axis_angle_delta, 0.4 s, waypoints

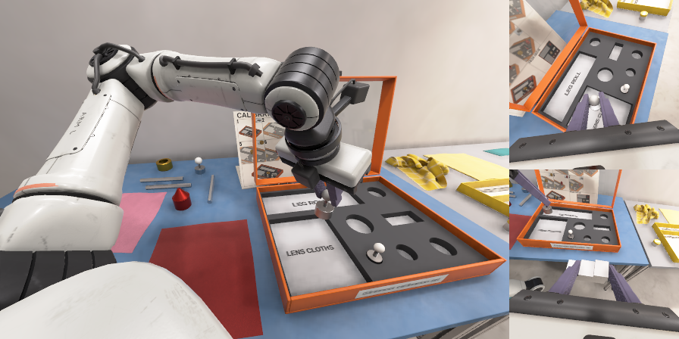R 432 -220 184, 49 54 -68, 74 -67 0, 67. L 450 155 168, 57 -4 -82, -8 -100 0, 24. Base. Head 45 30. Camera 135 64 399, 61 61 -50, 71 -71 0

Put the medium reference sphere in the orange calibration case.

right position: -0.1 0.0 0.1; rotation: 0.94 -0.31 0.14 0.2; gripper: 5.7
left position: 8.5 -13.6 -2.1; rotation: -0.06 -0.17 -0.98 3.4; gripper: 1.8
base: 0.0 0.0 0.0
